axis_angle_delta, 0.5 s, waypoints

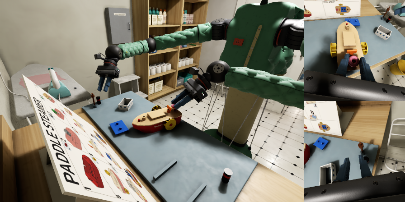R 1019 -246 994, 57 45 -68, 56 -83 -8, 25. L 824 68 986, 69 -36 -63, -46 -89 0, 28. Camera 1235 442 1300, -53 -70 -48, -80 60 1

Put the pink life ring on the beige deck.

right position: 2.1 -1.3 -1.3; rotation: -0.09 0.01 -1.00 4.0
left position: 0.0 0.0 0.0; gripper: 2.2
